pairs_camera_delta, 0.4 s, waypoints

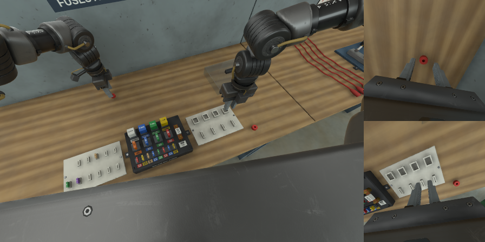R 195 -61 586, 0 48 88, 97 -20 11, 18. L -358 -149 715, 0 48 88, -32 -83 46, 46. Base. Camera 602, 0 -48 -88

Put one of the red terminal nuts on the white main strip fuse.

R: position x=+0 y=+0 z=+0 | L: position x=+1 y=+12 z=+19 rotation rx=-0.1 ry=+0.0 rz=+0.0 | base forward=+0 left=+0 turn_left=+0.0
